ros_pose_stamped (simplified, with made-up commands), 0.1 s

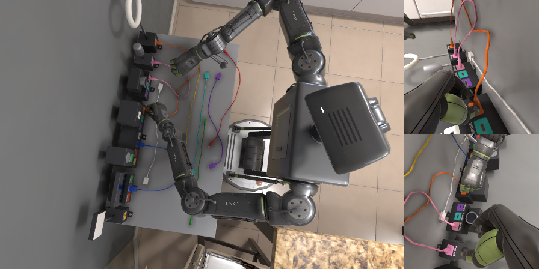R 507 -272 156, 62 -29 -73, 43 90 1, 20, tips 15 22 124, 15 71 125, 6 44 74, -10 40 66, -21 39 59. L 617 -77 49, 82 -4 -58, 7 100 2, 0, tips 15 -38 124, 17 -58 126, 7 -45 63, -10 -43 56, -22 -41 51. Base. Camera 340 145 1131, 2 -14 -99, -99 -15 1
right_pose: {position: {x: 0.5071, y: -0.2722, z: 0.1564}, orientation: {x: 0.205, y: 0.908, z: -0.077, w: 0.358}}
right_gripper: {position: 0.0201}
right_thumb: {thumb_x: 0.0150, thumb_y: 0.0223, thumb_z: 0.1241}
right_index: {index_x: 0.0152, index_y: 0.0712, index_z: 0.1254}
right_middle: {middle_x: 0.0061, middle_y: 0.0437, middle_z: 0.0742}
right_ring: {ring_x: -0.0097, ring_y: 0.0400, ring_z: 0.0663}
right_little: {little_x: -0.0211, little_y: 0.0394, little_z: 0.0594}
left_pose: {position: {x: 0.6172, y: -0.0773, z: 0.0486}, orientation: {x: 0.034, y: 0.887, z: -0.006, w: 0.460}}
left_gripper: {position: 0.0000}
left_thumb: {thumb_x: 0.0154, thumb_y: -0.0376, thumb_z: 0.1243}
left_index: {index_x: 0.0165, index_y: -0.0578, index_z: 0.1258}
left_middle: {middle_x: 0.0069, middle_y: -0.0446, middle_z: 0.0629}
left_ring: {ring_x: -0.0099, ring_y: -0.0427, ring_z: 0.0560}
left_little: {little_x: -0.0220, little_y: -0.0414, little_z: 0.0510}
base: {forward: 0.0000, left: 0.0000, turn_left: 0.000}

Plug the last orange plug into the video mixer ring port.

right_pose: {position: {x: 0.5079, y: -0.2723, z: 0.1560}, orientation: {x: 0.205, y: 0.908, z: -0.077, w: 0.357}}
right_gripper: {position: 0.0204}
right_thumb: {thumb_x: 0.0150, thumb_y: 0.0216, thumb_z: 0.1248}
right_index: {index_x: 0.0154, index_y: 0.0719, index_z: 0.1257}
right_middle: {middle_x: 0.0057, middle_y: 0.0437, middle_z: 0.0737}
right_ring: {ring_x: -0.0097, ring_y: 0.0407, ring_z: 0.0659}
right_little: {little_x: -0.0209, little_y: 0.0395, little_z: 0.0595}
left_pose: {position: {x: 0.6284, y: -0.0725, z: 0.0488}, orientation: {x: 0.036, y: 0.886, z: -0.001, w: 0.463}}
left_thumb: {thumb_x: 0.0174, thumb_y: -0.0625, thumb_z: 0.1133}
left_index: {index_x: 0.0205, index_y: -0.0322, index_z: 0.1148}
left_middle: {middle_x: 0.0068, middle_y: -0.0446, middle_z: 0.0628}
left_ring: {ring_x: -0.0099, ring_y: -0.0428, ring_z: 0.0556}
left_little: {little_x: -0.0214, little_y: -0.0416, little_z: 0.0517}
